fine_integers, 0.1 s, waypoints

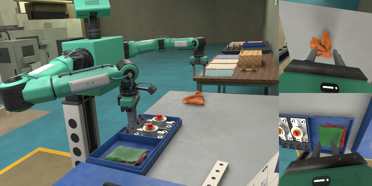R 458 -398 162, -4 14 -99, 20 -97 -15, 33. L 542 432 166, -1 0 -100, 100 -7 -1, 53. Base. Camera 871 -1184 526, -42 87 -27, 91 41 -7
45757,-39753,16167,-29815,-3052,389,3271,54214,43166,16583,-22934,-21389,84,5341,0,0,0

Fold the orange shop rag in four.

45695,-39708,16210,-29711,-2899,367,3271,53595,42873,15910,-23714,-20509,97,4641,-2,-2,4
